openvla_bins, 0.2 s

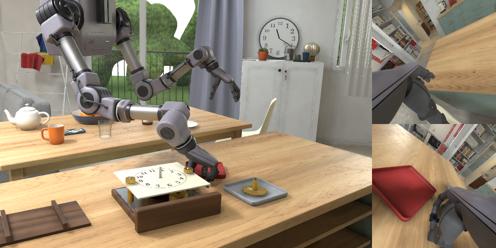R 55 188 1163, -1 97 24, 97 -5 22, 6, tips 15 31 108, 22 59 110, 5 45 63, -12 43 55, -28 40 51. L 172 -118 1699, -2 97 23, -95 -9 29, 96, tips 15 12 123, 26 -105 124, 5 -106 125, -16 -106 122, -40 -102 103. Base. Camera 1301, 2 -97 -23

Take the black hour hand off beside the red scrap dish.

129 127 127 128 128 128 32 128 124 128 129 133 128 128 128 129 128 128 129 128 128 129 128 128 128 128 128 128 255 128 128 128 128 128 128 128 128 128 128 128 128 128 128 128 128 128 128
